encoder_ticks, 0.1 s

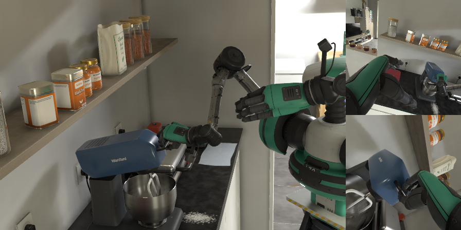R joints -13 138 9 135 58 -102 105, 367 -437 350, -5 -72 -70, 58 -59 56, 0, tips 16 40 123, 21 50 123, 5 57 124, -13 55 121, -28 55 110. L joints 89 46 -29 103 103 -79 62, 380 85 627, -13 -80 -59, -94 29 -18, 96, tips 15 12 123, 21 -106 124, 4 -106 125, -13 -107 122, -28 -104 102. Torso joints 443. Camera 1105 887 972, -48 -82 -32, -85 52 -6
1901,3617,2152,3581,2704,891,3240,0,16,40,123,21,50,123,5,57,124,-13,55,121,-28,55,110,3059,2569,1716,3223,3216,1144,2751,96,15,12,123,21,-106,124,4,-106,125,-13,-107,122,-28,-104,102,443

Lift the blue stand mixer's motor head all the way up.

1974,3575,2161,3498,2726,927,3072,0,18,65,110,20,43,119,5,51,121,-13,54,121,-28,54,110,3061,2565,1713,3221,3213,1144,2752,96,15,12,123,21,-106,124,4,-106,125,-13,-107,122,-28,-104,102,442
